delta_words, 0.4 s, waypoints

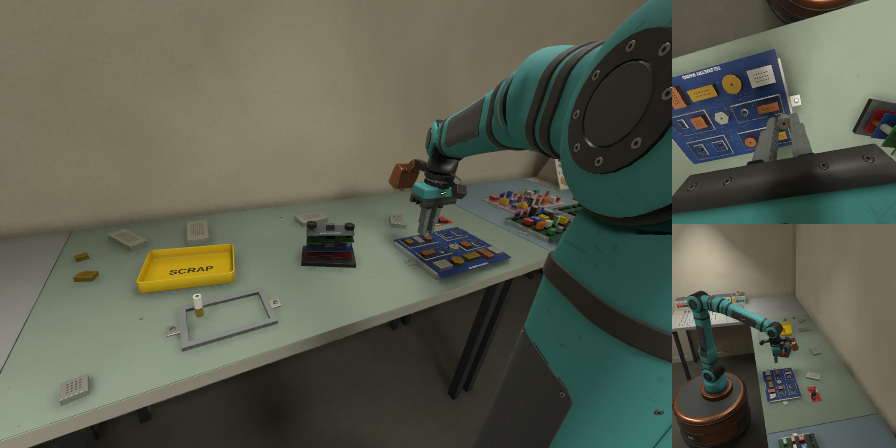R 260 333 692, -1 100 -1, -89 -1 -45, 17. Base. Camera 436, 4 44 90, 100 -8 0

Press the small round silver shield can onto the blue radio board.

R right 73 down 47 away 39 ccw 1 close 17 B500499500
